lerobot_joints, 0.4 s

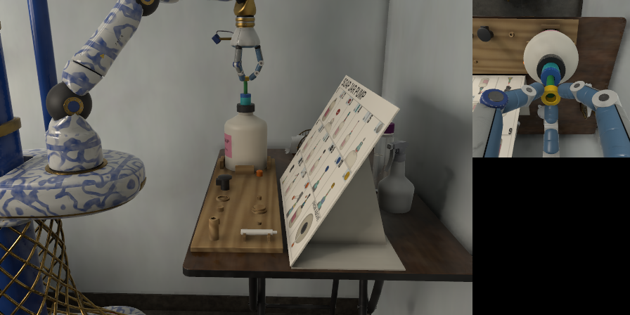R joints -33 33 0 60 0 87 -26, 510 297 312, 0 0 -100, 50 86 0, 20, tips 0 -18 146, 15 9 145, -16 9 145. Torso joints 469. Base. Camera 545 -1135 476, -5 96 -29, 100 4 -1
{"j1.pos": -33.1, "j2.pos": 32.9, "j3.pos": 0.4, "j4.pos": 59.7, "j5.pos": 0.1, "j6.pos": 87.2, "j7.pos": -26.4, "grip.pos": 14, "thumb_x.pos": 0.0, "thumb_y.pos": -18.4, "thumb_z.pos": 145.9, "index_x.pos": 15.2, "index_y.pos": 9.1, "index_z.pos": 145.4, "middle_x.pos": -15.8, "middle_y.pos": 9.2, "middle_z.pos": 145.5, "t1.pos": 469.2, "forward.pos": 0.0, "left.pos": 0.0, "turn_left.pos": 0.0}

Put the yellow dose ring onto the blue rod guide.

{"j1.pos": -33.0, "j2.pos": 32.7, "j3.pos": 0.4, "j4.pos": 61.9, "j5.pos": 0.0, "j6.pos": 85.2, "j7.pos": -26.5, "grip.pos": 4, "thumb_x.pos": 0.0, "thumb_y.pos": -16.1, "thumb_z.pos": 145.0, "index_x.pos": 12.4, "index_y.pos": 8.0, "index_z.pos": 144.1, "middle_x.pos": -13.3, "middle_y.pos": 7.9, "middle_z.pos": 144.5, "t1.pos": 469.1, "forward.pos": 0.0, "left.pos": 0.0, "turn_left.pos": 0.0}
